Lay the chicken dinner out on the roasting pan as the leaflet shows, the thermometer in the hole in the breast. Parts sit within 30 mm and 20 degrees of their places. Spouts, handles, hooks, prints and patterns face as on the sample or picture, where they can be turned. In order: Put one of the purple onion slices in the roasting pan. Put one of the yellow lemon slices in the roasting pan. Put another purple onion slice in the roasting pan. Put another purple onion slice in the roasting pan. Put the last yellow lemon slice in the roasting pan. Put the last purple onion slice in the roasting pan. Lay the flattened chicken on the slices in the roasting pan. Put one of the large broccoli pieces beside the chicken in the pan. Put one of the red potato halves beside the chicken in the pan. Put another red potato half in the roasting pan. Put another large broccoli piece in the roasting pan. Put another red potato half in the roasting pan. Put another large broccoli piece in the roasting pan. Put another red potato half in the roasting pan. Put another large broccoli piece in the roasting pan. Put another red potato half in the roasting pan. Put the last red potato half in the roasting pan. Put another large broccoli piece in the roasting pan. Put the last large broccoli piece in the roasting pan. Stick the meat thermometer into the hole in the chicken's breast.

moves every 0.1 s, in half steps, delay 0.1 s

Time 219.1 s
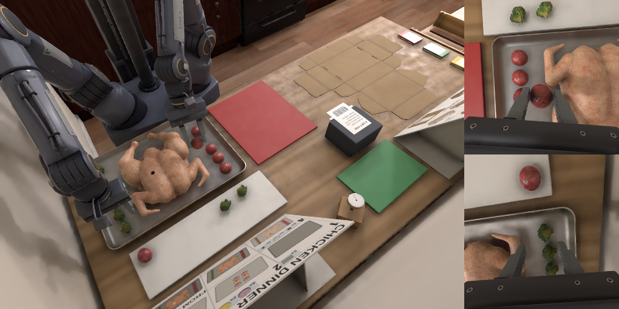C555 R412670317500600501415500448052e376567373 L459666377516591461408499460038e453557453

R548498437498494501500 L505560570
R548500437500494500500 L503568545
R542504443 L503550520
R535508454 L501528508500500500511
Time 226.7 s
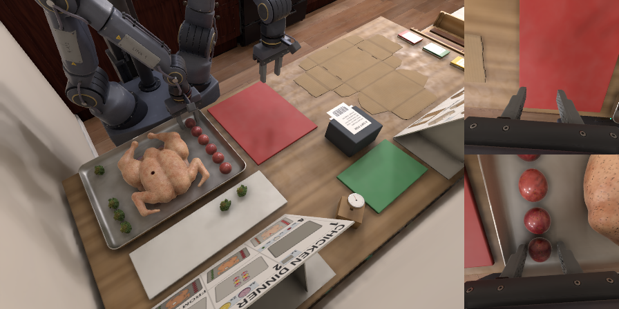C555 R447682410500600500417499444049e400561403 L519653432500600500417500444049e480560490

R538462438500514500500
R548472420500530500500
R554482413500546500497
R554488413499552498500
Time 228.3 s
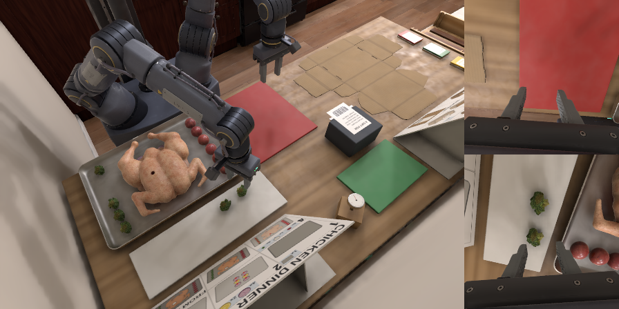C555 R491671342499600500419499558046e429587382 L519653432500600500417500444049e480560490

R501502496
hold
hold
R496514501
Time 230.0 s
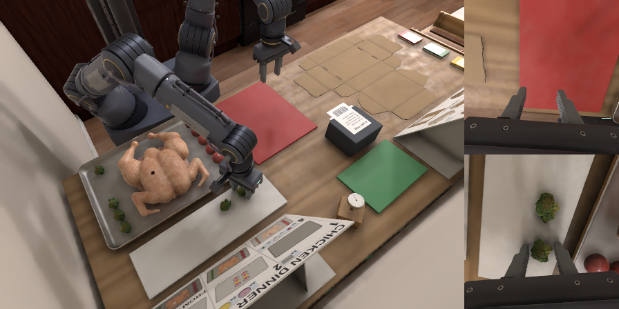C555 R492682340500600500419500559040e432592380 L519653432500600500417500444049e480560490

R498498501500500500495
hold
hold
hold
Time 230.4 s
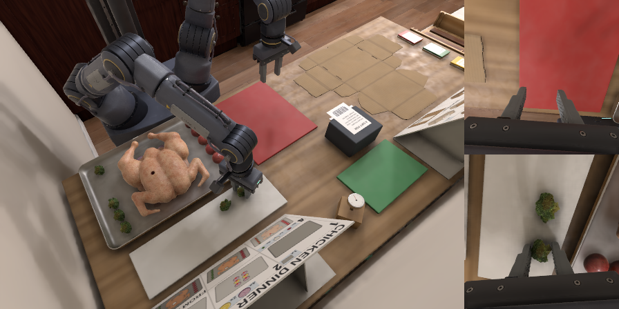C555 R492682340500600500419500559032e432592380 L519653432500600500417500444049e480560490

R496484499499500498497
R492464501
R473442501500496500500
R450428503500490500500
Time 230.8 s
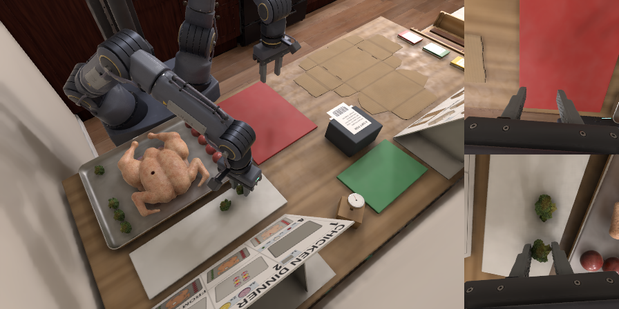C555 R491677340500600500419500559032e430590381 L519653432499600500417500444049e480560490

R423432504500482500500
R404450504500474500500
R394472505501468502500
R392486506501464502500
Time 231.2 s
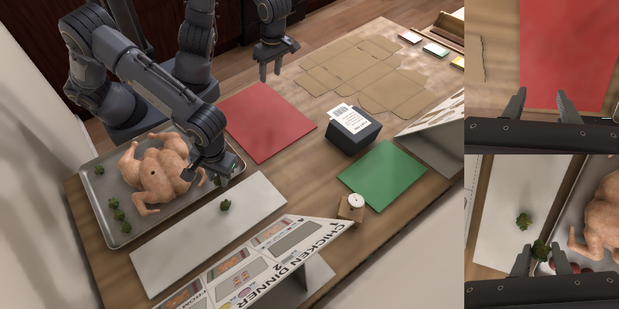C555 R474665341501600499411501545032e417576383 L519653432499600500417500444049e480560490

R389494505500462500500
R387498505500464500500
R387498505501464502500
R387498505501464502500
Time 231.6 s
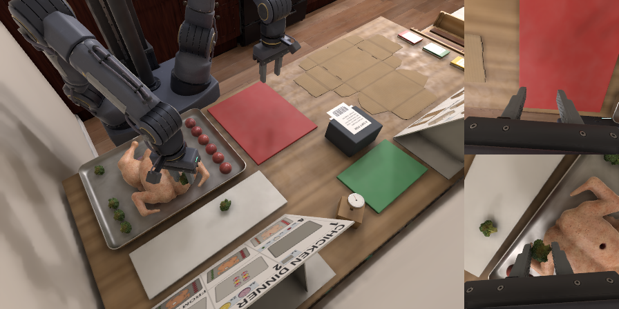C555 R450664342501600499402501519032e398566383 L519653432499600500417500444049e480560490

R387500505500464500500
R389500505500464500500
R391500504501464502500
R392504506501464502500
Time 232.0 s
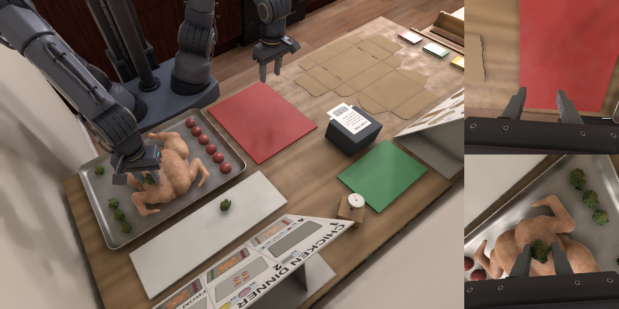C555 R426664343501600500400501491032e379561385 L518653432499600500417500444049e480560490

R392510506501464502500
R390518507501464502500
R398536506500468500500
R410552504500474500500
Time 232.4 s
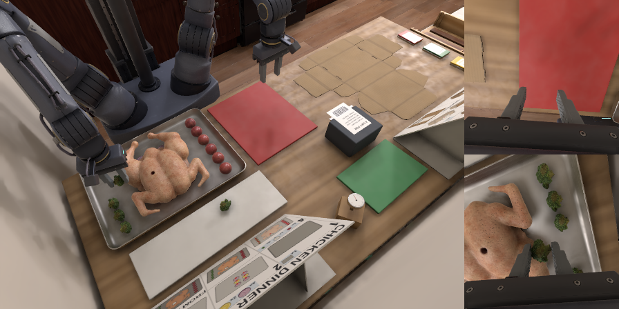C555 R402667344500600500406500465032e363560390 L518653432500600500417500444049e480560490

R437562503501484502500 L498500501
R461566503
R482548502498498501500
R494528502498500501516
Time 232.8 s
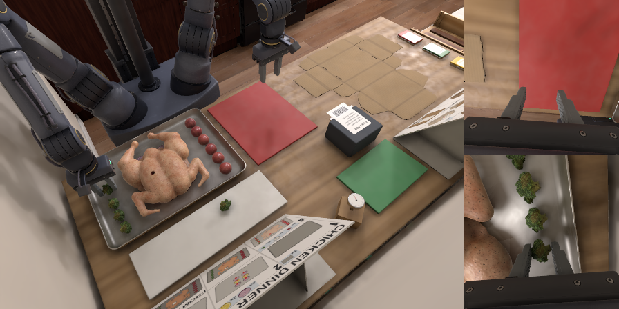C555 R390681344500600500410500456032e363561386 L518653432500600500417500444049e479560490

R498510501500500500500
hold
hold
R501500502
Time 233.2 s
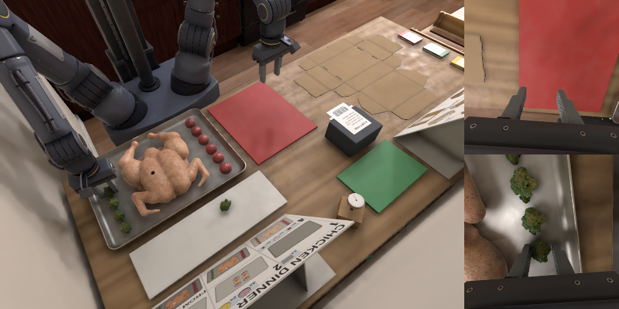C555 R390683344500600500410500456041e365562384 L518653432500600500417500444049e480560490

hold
hold
hold
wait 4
R501484502
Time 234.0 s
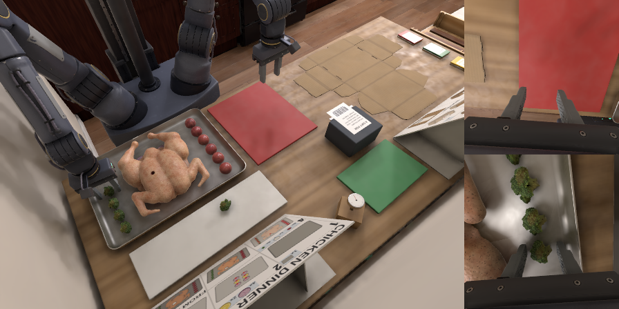C555 R390683344500600500410500456048e365562384 L518653432500600500417500444049e480560490

R505466502
R521444499500504500500
R540430494500510500500
R561436492500520500500
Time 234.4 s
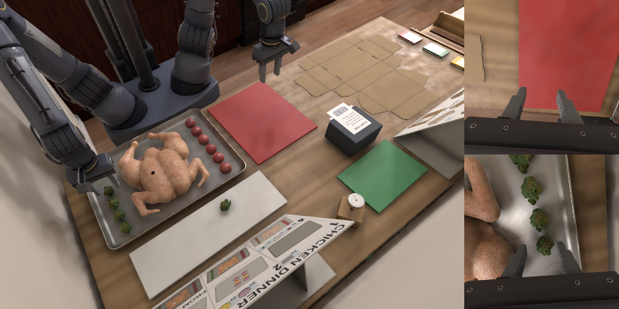C555 R394674344500600500409500458048e362561388 L518653432500600500417500444049e480560490

R574452489500530500500
R583470488500534500500
R583482488500536500500
R583488488500536500500
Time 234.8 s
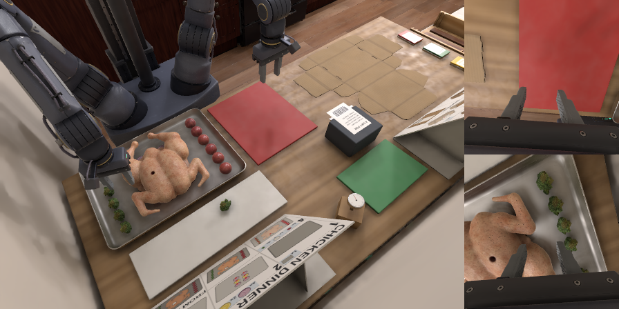C555 R410665341500600500402500479048e366560388 L518653432500600500417500444049e480560490

R583492488499536498500
R581496489499536498500
R583498488499536498500e572512488
R584498486499536498500
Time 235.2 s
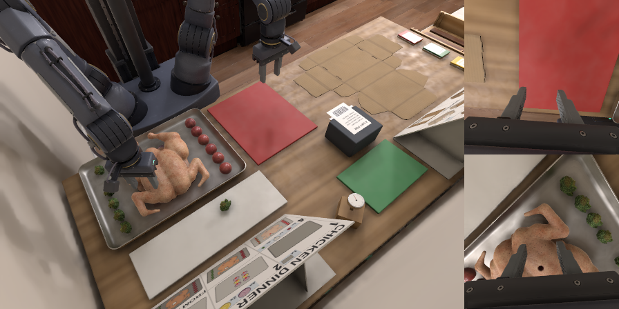C555 R429664338500600500400500507048e379562384 L518653432500600500417500444049e480560490

R582498486500536500500
R580498487500536500500
R583498488499536498500
R585500487499536498500
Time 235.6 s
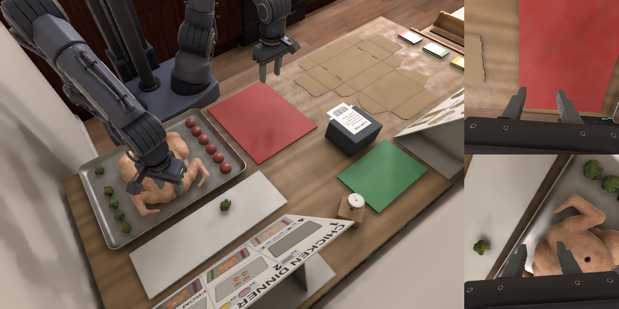C555 R447664335500600500406499533048e395566382 L518653432500600500417500444049e480560490

R583502488500536500500
R582504486500536500500
R582508486497534499500
R580518487497530499500
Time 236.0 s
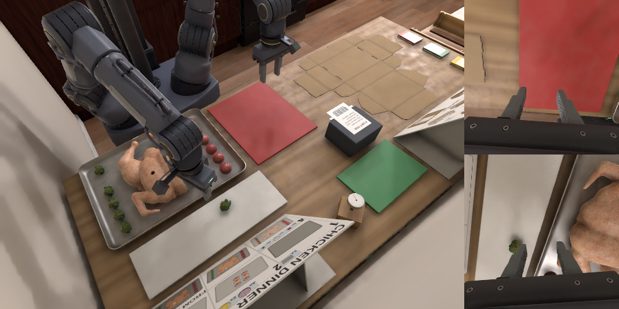C555 R466664332499600501418499558048e411573380 L518653432500600500417500444049e480560490

R578528488499524498500
R550532491499514498500
R525530498
hold
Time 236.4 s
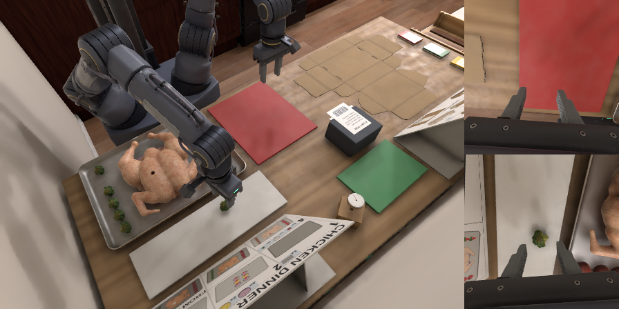C555 R480671330500600500428500570048e423584378 L519653432500600500417500444049e480560490

R498504501
hold
hold
hold
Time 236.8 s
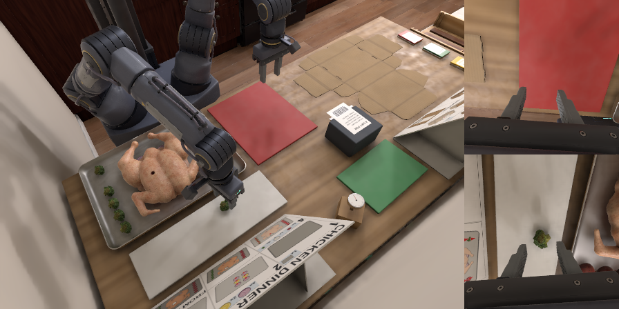C555 R480672330500600500428500570048e425586378 L518653432500600500417500444049e480560490

hold
R496496499
hold
R496498499
hold
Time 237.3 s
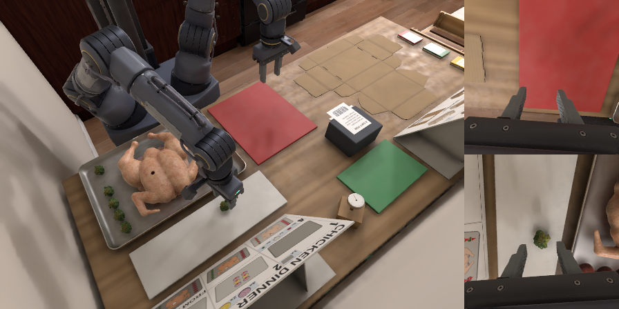C555 R480672330500600500428500569048e424585378 L518653432500600500417500444049e480560490

hold
hold
R498516501
R498532501
R496542499
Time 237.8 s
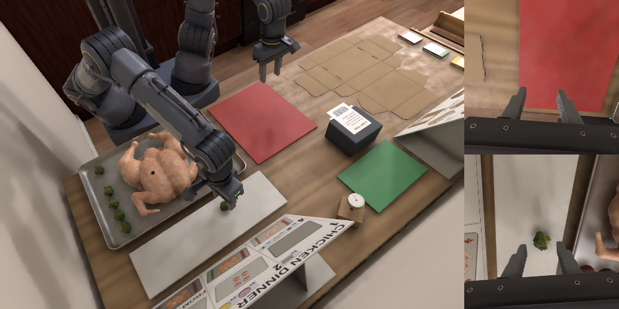C555 R480674330500600500428500569048e425586378 L518653432500600500417500444049e480560490

R496542499500502500500
R498528501
R499510503
R499502503
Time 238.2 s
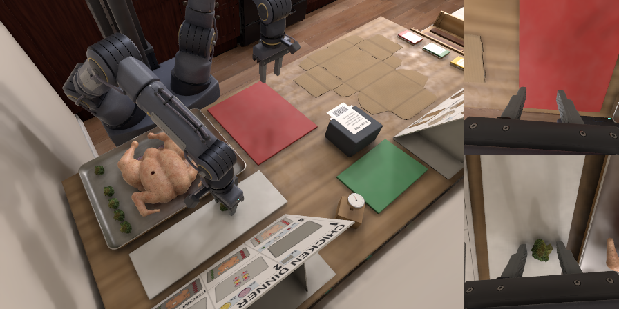C555 R480682329500600500429500570048e426589376 L518653432500600500417500444049e480560490

hold
R498498501500500500494
hold
R498500501
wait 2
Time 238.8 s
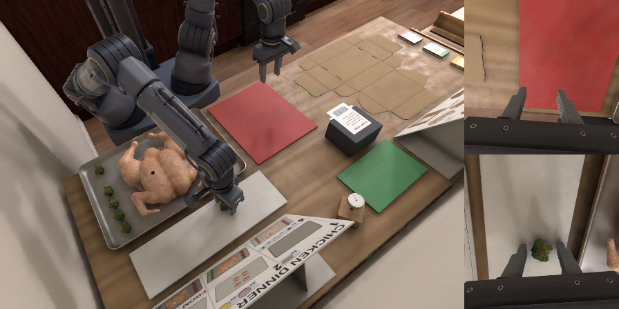C555 R480682330500600500429500570048e427589376 L518653432500600500417500444049e480560490

R498498501500500500494
hold
R496498501500500500494
hold
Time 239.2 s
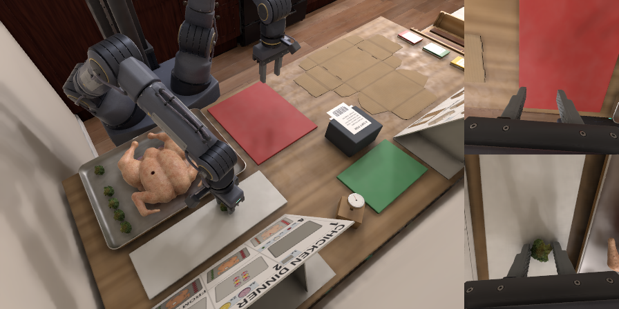C555 R480682330500600500429500570035e427589376 L518653432500600500417500444049e480560490

hold
hold
R498498501500500500497
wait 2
R496482501 L503498490500500500511
R490464501499498498500 L509498476499500498500
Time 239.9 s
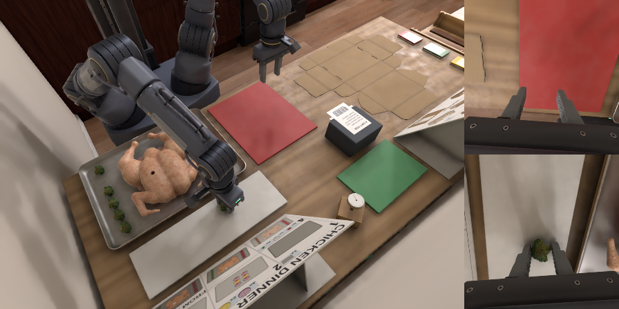C555 R480682330499600500429500570032e427589376 L518653432500600500417500444049e480560490

R472440505499494498500 L515500452497500497500e484486423
R449426511500490500500 L523500433495500498500e482488400
R424434518500480500500 L530498417492500494500e488496398
R407454526500470500500 L534500414488498491500
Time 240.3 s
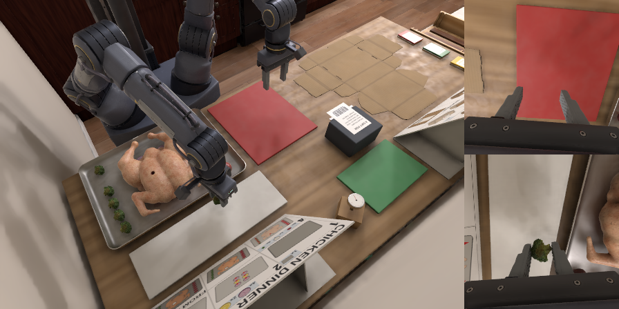C555 R474671331500600499426501567032e420581379 L522654422501600498417500444060e477557475

R400472529501462502500 L534500410486500490500
R397484527501460502500 L534500410486500490500
R397494525503462501500 L536500409484500491500
R399498527500462500500 L536500409484498491500
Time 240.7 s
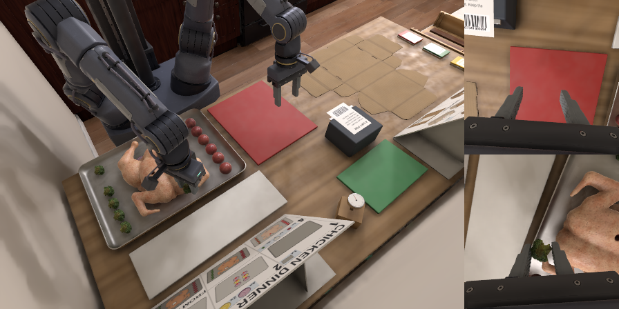C555 R454664336500600499411500545032e402568383 L530654403507599490417500444060e477559458

R399500527500462500500 L536498409484498491500
R401500526501462502500 L535498412485500488500
R399500527501462502500 L537498411485500488500
R400500529501462502500 L536498409484500491500
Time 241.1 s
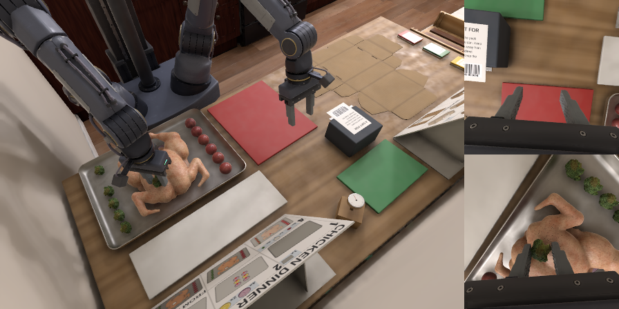C555 R432664342500600500402501518032e383561386 L539654382514597480418500443060e480564445

R399500527500462500500 L536498409484498491500e512534443
R401502526500464500500 L535498412486498490500e510536444
R401508526501464502500 L535496412485500488500e516538448
R404518527501462502500 L537496413483500489500e519542451
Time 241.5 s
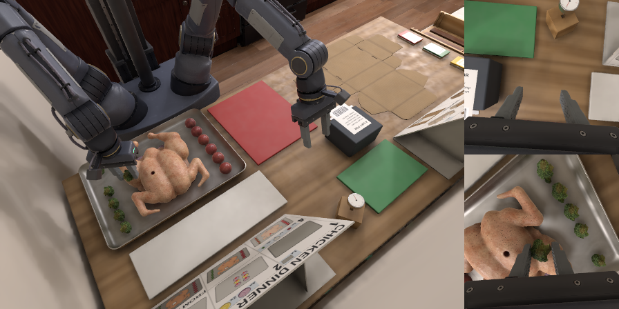C555 R409664347501600499401501489032e364559392 L547655362521593470418500443060e483571432

R407534526501464502500 L537498413484500491500
R411550525501470502500 L538498408484500491500
R434562519501480502500 L538496408486498490500
R458566513500490500500 L537496411486498490500
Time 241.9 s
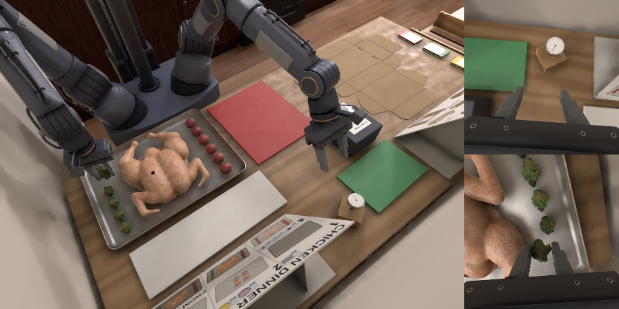C555 R389672352500600500407500464032e353559397 L555655342527587460418500443060e488581421

R481550507 L535498418488500491500
R493528505500500500515 L532498427492500494500
R499512503 L522496448
L513496470
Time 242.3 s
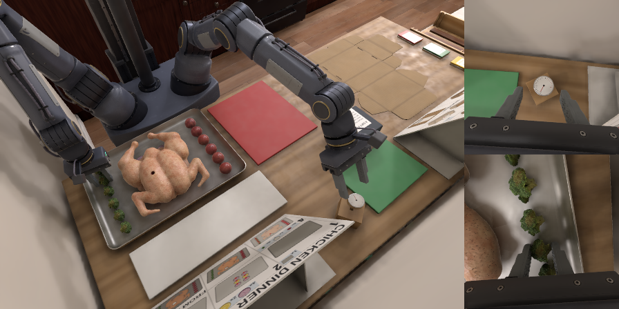C555 R384683354501600500409501459032e358560392 L563655324532583454418500442060e493598411

hold
L502498499
hold
hold
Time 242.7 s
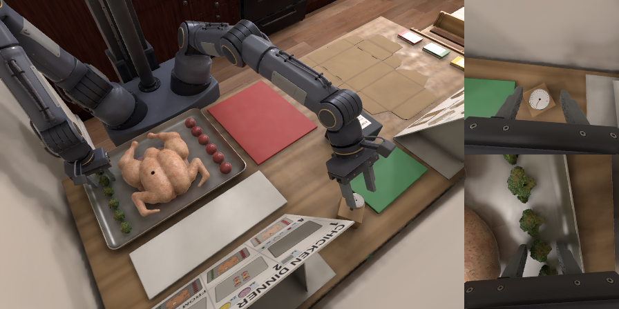C555 R384683354501600500409501460047e359560391 L564654320533582454418500442060e496605409

hold
L499498503
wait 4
R501500504 L499498504
hold
hold
R501498502
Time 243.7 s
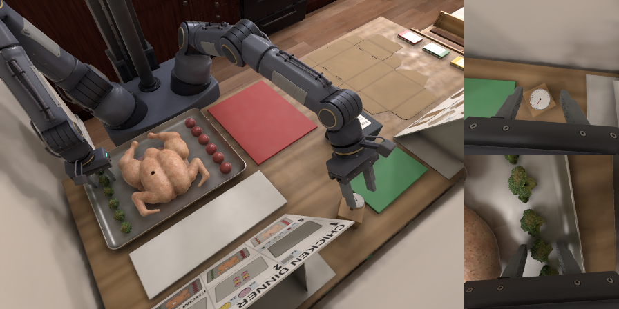C555 R384683354500600500409501460047e359560391 L564654320533582453418500442060e496604409

hold
L501500504
L501508504
L499518504
L499534503
L499542503
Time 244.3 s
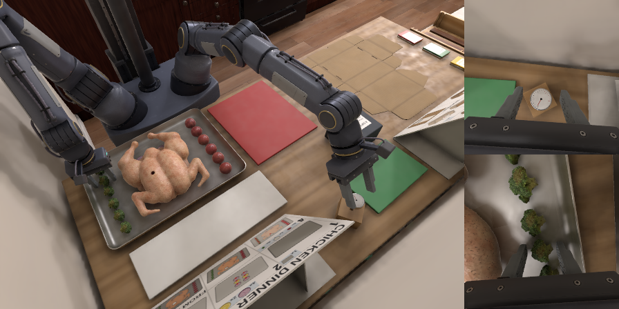C555 R384683354500600500409501460047e359560391 L565657320533582454418500442060e496604409

L501538504
L501524502500500500473
L499514503
hold
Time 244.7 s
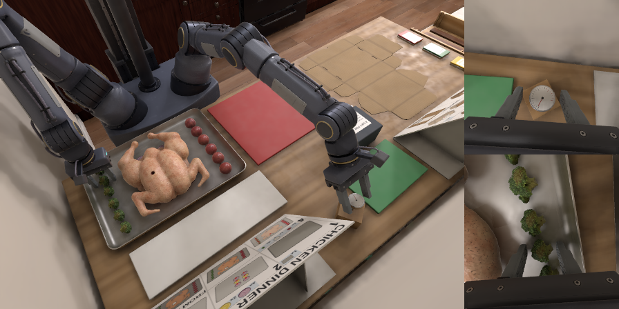C555 R384683354500600500409501460047e359560391 L565665320533582454418500442060e496606408

L499500503
hold
hold
hold
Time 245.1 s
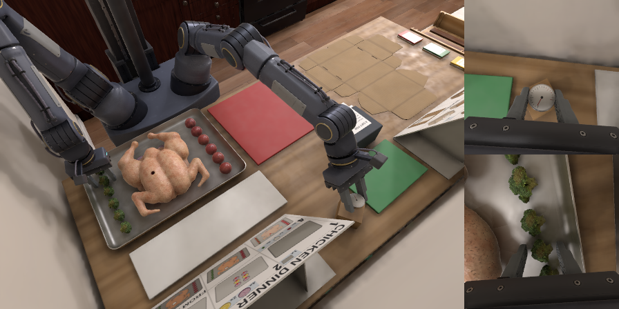C555 R384683354501600500409501460047e359560391 L565665320533582454418500442039e496606408

hold
L499498503500500500494
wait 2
R499494503 L499484503500500500490
R499486503 L499464503
R498474501 L499434503
R498464501 L497416503
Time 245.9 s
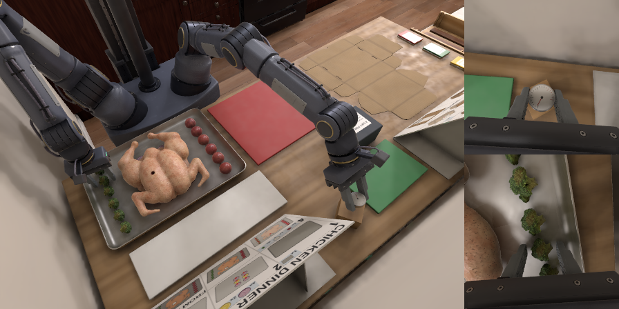C555 R384682354500600500409501460047e358560392 L565662320533582454418500442038e496606408

R497452499498496501500 L480420509
R495442498500490500500 L456438513499502498500
R492438494500488500500 L426464517499506498500
R489438493500486500500 L404486521500510500500e429414527
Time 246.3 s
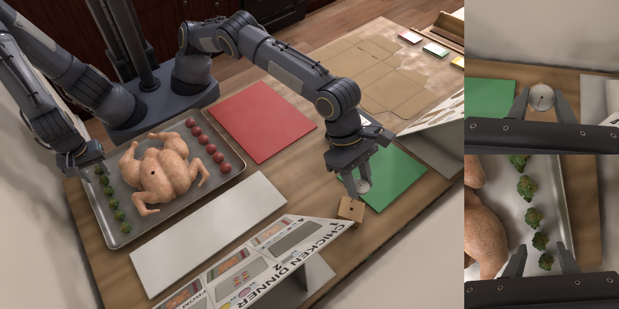C555 R383672353500600500410500456047e349560400 L560646321533582453418500443038e493597411

R486440490500486500500 L394496524501512502500e430424531
R485444486500486500500 L392498525501512502500e439436536
R485452488501488502500 L390500526500514500500e444444539
R486464490501492502500 L395498526500514500500
